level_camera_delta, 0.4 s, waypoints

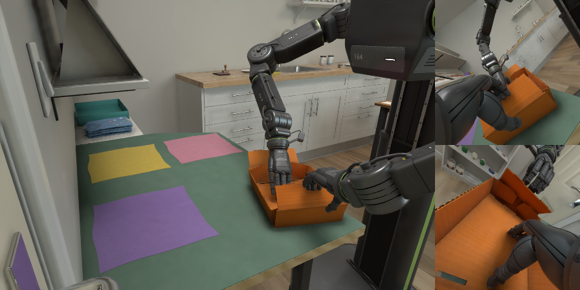R 186 421 706, -1 100 0, -3 0 -100, 81, tips 12 -11 103, 18 89 104, 3 90 105, -10 90 103, -23 86 87. L 241 351 549, -7 91 40, 17 41 -90, 46, tips 13 -9 104, 18 -68 105, 3 -69 105, -10 -70 102, -23 -71 92. Base. Camera 435, 0 37 93, 100 1 0

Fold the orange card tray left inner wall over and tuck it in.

R501506501502500500499t501501501i500500500m500502501r500500500l500501500 L500499495501501501501t500500500i500498501m500500500r500499500l500500500 B500500500
